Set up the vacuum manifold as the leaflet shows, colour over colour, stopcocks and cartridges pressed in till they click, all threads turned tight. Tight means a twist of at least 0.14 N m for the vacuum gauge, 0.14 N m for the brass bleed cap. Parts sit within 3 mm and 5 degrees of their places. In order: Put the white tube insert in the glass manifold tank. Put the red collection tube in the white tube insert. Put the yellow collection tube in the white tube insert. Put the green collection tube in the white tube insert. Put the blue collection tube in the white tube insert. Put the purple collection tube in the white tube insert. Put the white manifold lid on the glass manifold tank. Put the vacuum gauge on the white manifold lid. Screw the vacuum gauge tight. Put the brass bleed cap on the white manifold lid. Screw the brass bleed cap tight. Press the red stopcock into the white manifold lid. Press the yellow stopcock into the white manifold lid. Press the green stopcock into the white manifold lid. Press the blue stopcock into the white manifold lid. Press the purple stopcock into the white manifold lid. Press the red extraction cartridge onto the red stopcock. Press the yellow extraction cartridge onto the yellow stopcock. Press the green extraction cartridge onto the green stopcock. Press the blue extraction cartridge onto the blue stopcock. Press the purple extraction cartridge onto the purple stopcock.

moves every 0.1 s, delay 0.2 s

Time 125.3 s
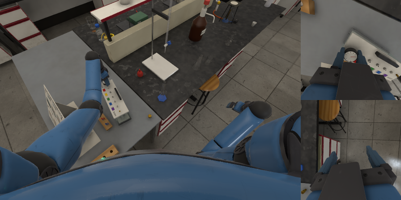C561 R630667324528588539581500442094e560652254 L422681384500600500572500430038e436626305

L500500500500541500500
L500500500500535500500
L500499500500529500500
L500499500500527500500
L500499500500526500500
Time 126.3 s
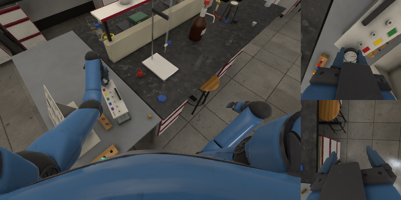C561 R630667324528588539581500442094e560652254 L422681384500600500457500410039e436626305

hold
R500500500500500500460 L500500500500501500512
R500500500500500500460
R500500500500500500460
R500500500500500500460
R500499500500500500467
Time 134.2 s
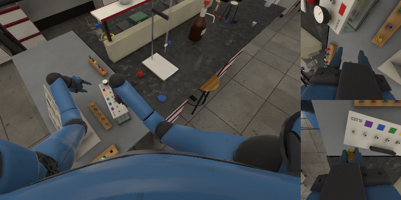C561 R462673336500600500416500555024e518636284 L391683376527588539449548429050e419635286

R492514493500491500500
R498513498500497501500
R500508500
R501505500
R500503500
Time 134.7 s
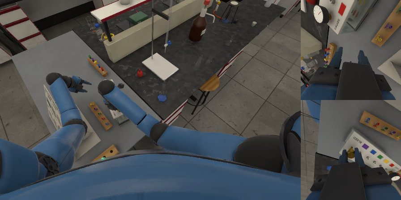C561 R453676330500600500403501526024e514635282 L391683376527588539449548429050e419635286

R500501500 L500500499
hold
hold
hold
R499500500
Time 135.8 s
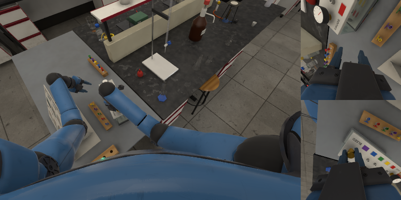C561 R452679330500600500403500526024e514635281 L391683376527588539449548429050e419635286

R500501500
hold
hold
R500501500500523500500
R500500500500546500500
R500500500500553500500
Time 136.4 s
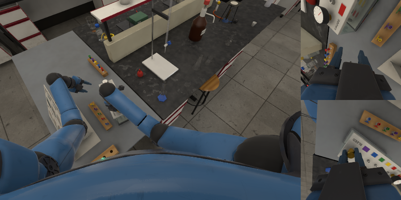C561 R452680330500600500403500526024e514636281 L391683376527588539449548429050e419635286

R500500500500553500500
R500500499500553500500
R500500499500553500500
R500500499500552500500
R500500499500553500500
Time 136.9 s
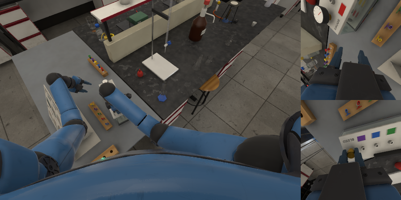C561 R452680330500600500466500594024e514635281 L391683376527588539449548429050e419635286

R500500499500553500500
R500500499500553500500
R500500499500553500500
R500500499500553500500
R500500499500553500500
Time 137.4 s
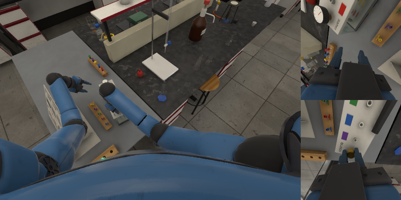C561 R452681330500600500562500578024e514635281 L391683376527588539449548429050e419635286

R500500499500553500500
R500500499500553500500
R500500499500553500500
R499500499500553500500
R499500499500553500500
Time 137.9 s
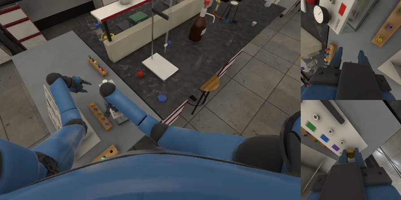C561 R452681330500600500599500487024e514636281 L391683376527588539449548429050e419635286

R499500499500553500500
R499500499500553500500
R499500500500553500500
R499500500500553500500
R499500500500553500500
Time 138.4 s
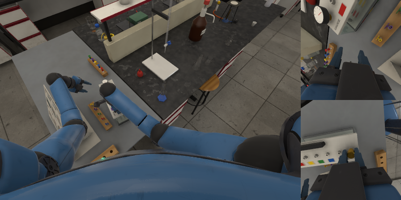C561 R452681330499600500541500409024e514636281 L391683376527588539449548429050e419635286

R499500500500549500500
R499500500500530500500
R499500500500510500500
R499500500500502500500
hold
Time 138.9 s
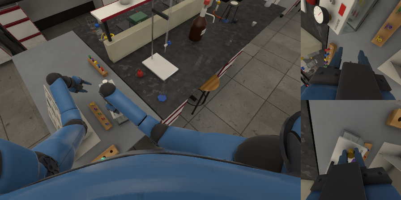C561 R452681330500600500457500410024e514636281 L391683376527588539449548429050e419635286

hold
R499500500500499500510
R499500500500499500509
hold
hold
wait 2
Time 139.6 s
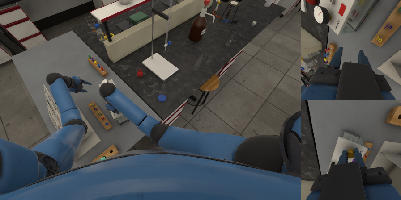C561 R452681330500600500455500411024e514636281 L391683376527588539449548429050e419635286

R500500500500496500500
R501500500500477500500
R501500500500457500500
R500500500500449500500
R500499500500447500500
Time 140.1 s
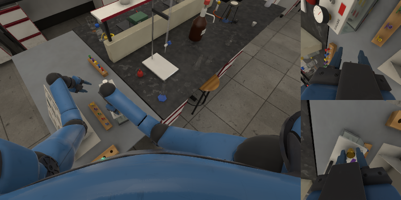C561 R452681330500600500469500405033e514636281 L391683376527588539449548429050e419635286

R500499499500447500500
R500500499500447500500
R500500500500447500500
R500500500500446500500
R500499500500447500500
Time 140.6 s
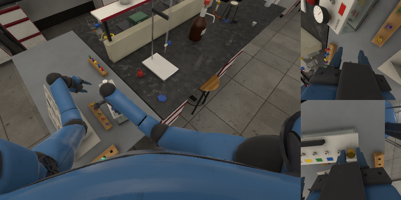C561 R452681330500600500564500423033e514636281 L391683376527588539449548429050e419635286

R501500500500447500500
R500500500500446500500
R500500499500447500500
R500499499500447500500
R501499500500447499500
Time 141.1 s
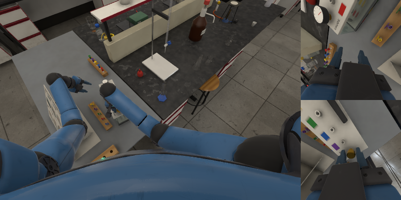C561 R452681330499600500600501506033e514636281 L391683376527588539449548429050e419635286

R500500500500447499500
R500500500500446500500
R500500500500446500500
R500500500500447500500
R500499500500447500500
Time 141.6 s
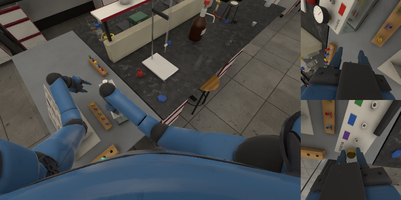C561 R452681330500600500537500593033e514636281 L391683376527588539449548429050e419635286

R500499500500447500500
R500500500500447500500
R500500499500447500500
R501500499500447500500
R501500500500447500500
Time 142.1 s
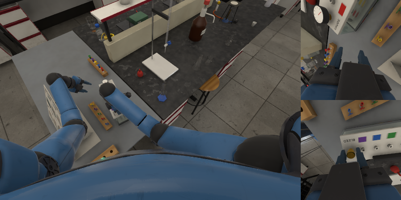C561 R452681330500600500440500580033e514635281 L391683376527588539449548429050e419635286

R500499500500447500500
R500499500500447500500
R500500500500447500500
R500500500500451500500
R500500500500469500500
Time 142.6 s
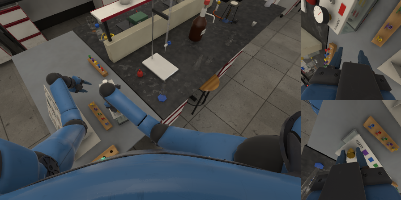C561 R452681330500600500401500490033e514636281 L391683376527588539449548429050e419635286

hold
hold
R500499499500500500500
R500499499500500500467
hold
hold
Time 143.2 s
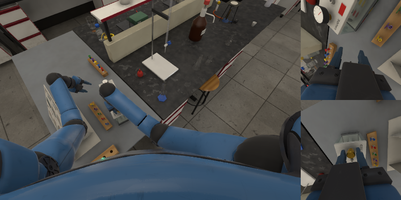C561 R452681330500600500417500445033e514636281 L391683376527588539449548429050e419635286

hold
hold
R500500500
R500500500500504500500
R500500500500523500500
R500500500500543500500
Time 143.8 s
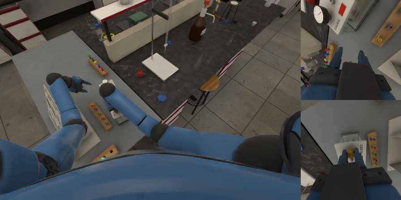C561 R452681330500600500416500445024e514636281 L391683376527588539449548429050e419635286

R500500500500551500500
R500500500500553500500
R500500500500553500500
R500500500500553500500
R500500500501553500500
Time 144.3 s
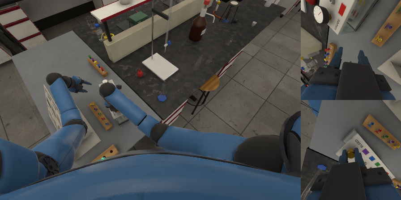C561 R452681330500600500401500517024e514635281 L391683376527588539449548429050e419635286

R500500500501554500500
R500500500500554500500
R500500500500553500500
R500500500500553500500
R500500500500553500500
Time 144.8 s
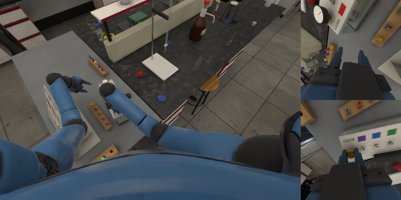C561 R452681330500600500464500593024e514635281 L391683376527588539449548429050e419635286

R500500500500553500500
R500500500500554500500
R500500500500554500500
R500500500500553500500
R500500500500553500500
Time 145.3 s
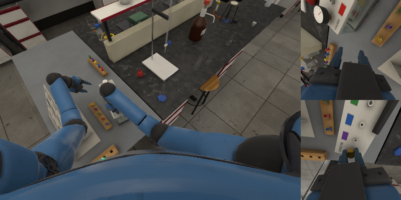C561 R452681330500600499561501579024e514635281 L391683376527588539449548429050e419635286

R500500500500553500500
R500500500500553500500
R500500500500553500500
R500500500500553499500
R500500500500554499500
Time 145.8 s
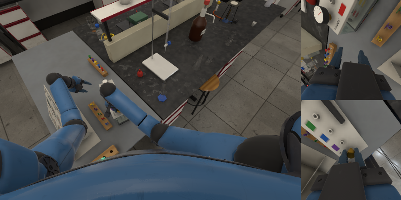C561 R452681330499600500599501488024e514636281 L391683376527588539449548429050e419635286

R500500500500554500500
R500500500500553500500
R500500500500553500500
R500500500500553500500
R500500500500553500500
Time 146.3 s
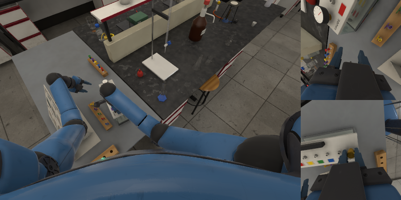C561 R452681330500600500541500409024e514636281 L391683376527588539449548429050e419635286

R500500500500550500500
R500500500500531499500
hold
hold
hold
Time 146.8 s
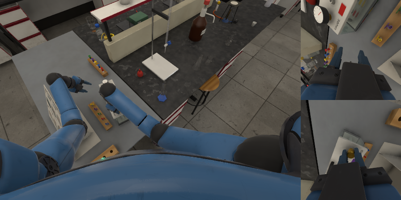C561 R452681330500600500456500410024e514636281 L391683376527588539449548429050e419635286

R500500500501500500510
R500500500501500500509
R500500500500500500500
hold
hold
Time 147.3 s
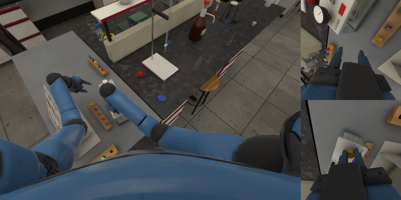C561 R452681330500600500455500411024e514636281 L391683376527588539449548429050e419635286

hold
R500500499500488500500
R500500499500466500500
R500499500500451500500
R500499500500447500500
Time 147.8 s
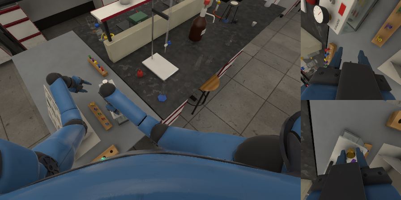C561 R452681330500600500462500408033e514636281 L391683376527588539449548429050e419635286

R500500500500447500500
R500500500500447500500
R500500500500447500500
R501500499500447500500
R501500499500447500500
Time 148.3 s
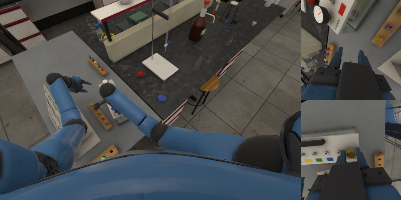C561 R452681330500600500564500424033e514636281 L391683376527588539449548429050e419635286

R500499500500447500500
R500499500500446500500
R500500500500446499500
R500500500500447499500
R500499500499447500500
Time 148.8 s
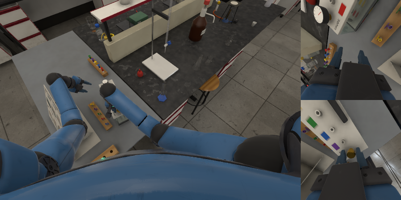C561 R452681330499600500599501516033e514636281 L391683376527588539449548429050e419635286

R500500499499447500500
R500500500500447500500
R500500500500447500500
R500499500500447500500
R500499500500447500500
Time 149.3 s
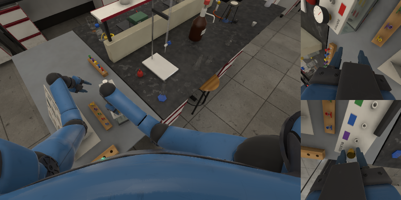C561 R452681330500600499547500589033e514635281 L391683376527588539449548429050e419635286

R500500500500447500500
R501500499500447500500
R501500499500447500500
R500500500500446500500
R500499500500446500500
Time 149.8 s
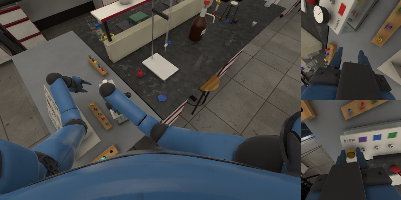C561 R452681330500600500440500580033e514635281 L391683376527588539449548429050e419635286

R500499500500447500500
R500500500500447500500
R500500500500447500500
R500500500500447500500
R500500499500459500500
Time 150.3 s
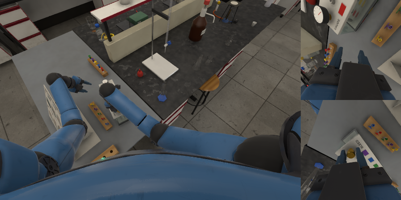C561 R452681330500600500401500489033e514635281 L391683376527588539449548429050e419635286

R500500499500481500500
hold
hold
R501499500500500500467
hold
R500500500
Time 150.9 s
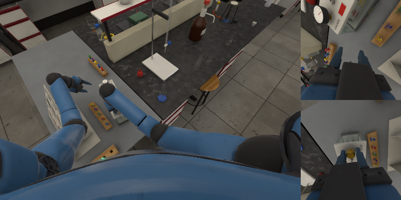C561 R452681330500600500416500445033e514636281 L391683376527588539449548429050e419635286

hold
R500500500500504500500
R500500500500523500500
R500500500500543500500
R500500500500551500500
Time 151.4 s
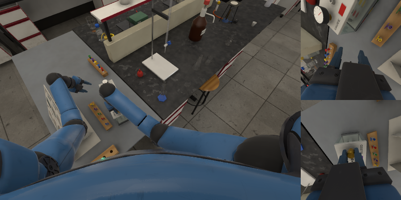C561 R452681330500600500415500447024e514636281 L391683376527588539449548429050e419635286

R500500500500553500500
R500500500500553500500
R500500500500553500500
R500500500501553500500
R500500500501553500500
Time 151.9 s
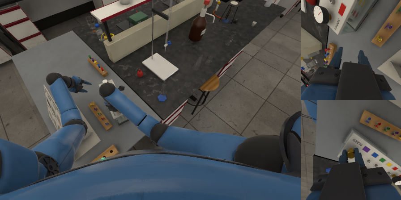C561 R452681330500600500407500537024e514635281 L391683376527588539449548429050e419635286

R500500500500554500500
R500500500500554500500
R500500500500553500500
R500500500500553500500
R500500500501554500500
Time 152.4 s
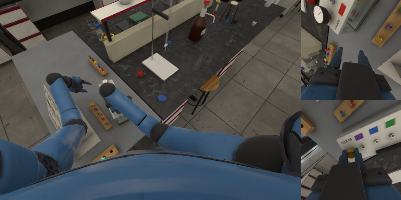C561 R452681330500600500474500597024e514635281 L391683376527588539449548429050e419635286

R500500500501554500500
R500500499500553500500
R500500499500553500500
R500500499500553500500
R500500499500553500500
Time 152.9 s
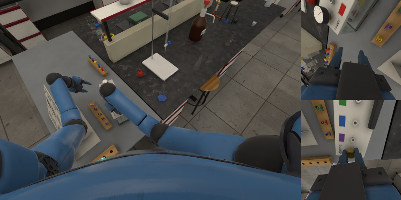C561 R452681330500600500576500565024e514636281 L391683376527588539449548429050e419635286

R500500499500553500500
R500500499500553500500
R500500499500554500500
R500500499500554500500
R500500499500553500500
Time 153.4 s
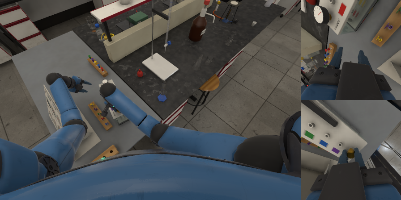C561 R452681330499600500595500469024e514636281 L391683376527588539449548429050e419635286

R500500500500553500500
R500500500500553500500
R500500500500553500500
R500500500500554500500
R500500500500550500500
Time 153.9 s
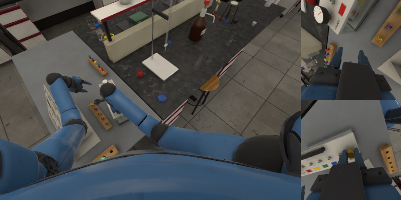C561 R452681330499600500522500403024e514636281 L391683376527588539449548429050e419635286

R500500500500530499500
R500500500500510499500
R499500500500502500500
hold
hold
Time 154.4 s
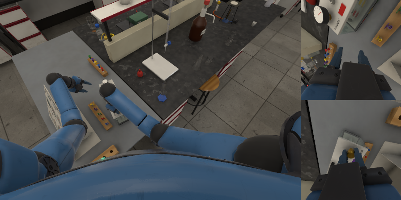C561 R452681330500600500456500410024e514636281 L391683376527588539449548429050e419635286

R500500500500500500510
R500500500500500500509
hold
hold
R500500500500496500500
R500500499500477500500
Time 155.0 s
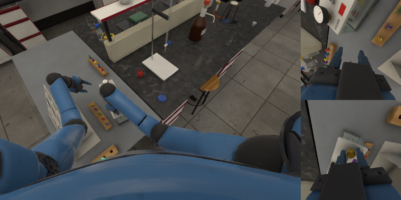C561 R452681330500600500455500411034e514636281 L391683376527588539449548429050e419635286

R500499499500457500500
R500499500500449500500
R500500500500448500500
R500500500500447500500
R500500500500447500500
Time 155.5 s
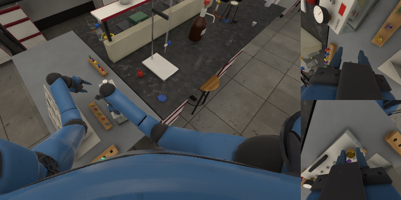C561 R452681330500600500508500400033e514636281 L391683376527588539449548429050e419635286

R501500500500447500500
R501500499499447500500
R500499499499448500500
R500499500500448500500
R500500500500448500500
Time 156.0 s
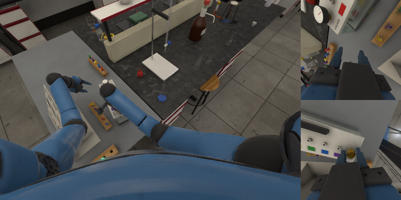C561 R452682330500600500589500455033e514636281 L391683376527588539449548429050e419635286

R500500500500447500500
R500499500500447500500
R500500500500447500500
R500500500500447500500
R500500499500448500500
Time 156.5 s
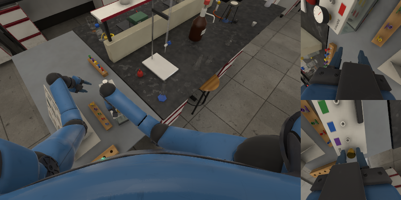C561 R452681330500600500585500552033e514636281 L391683376527588539449548429050e419635286

R500499499500448500500
R501499500500451500500
R501500500500470500500
R500500500500490500500
hold
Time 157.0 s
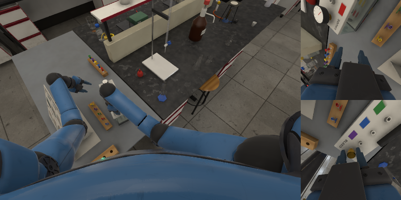C561 R452681330500600500503500600033e514636281 L391683376527588539449548429050e419635286

hold
R500500499500500500467
hold
hold
hold
hold
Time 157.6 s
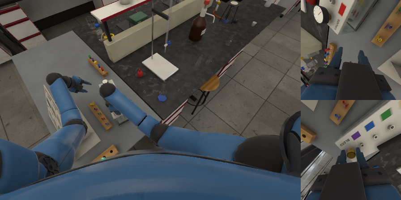C561 R452681330500600500493500600029e514636281 L391683376527588539449548429050e419635286

hold
R500500500500504500500
R500500500500523500500
R500500500500543500500
R500500500500552500500
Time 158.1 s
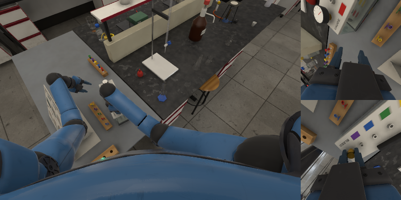C561 R452681330500600500501500600024e514636281 L391683376527588539449548429050e419635286

R500500500500553500500
R500500500500553500500
R500500499500553500500
R500500499500553500500
R500500499500553500500
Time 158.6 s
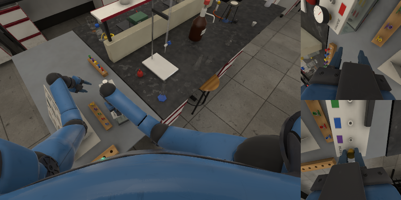C561 R452681330500600500578500562024e514636281 L391683376527588539449548429050e419635286

R500500499500553500500
R500500499500551500500
R499500499500541500500
R499500499500531500500
R499500499500527500500
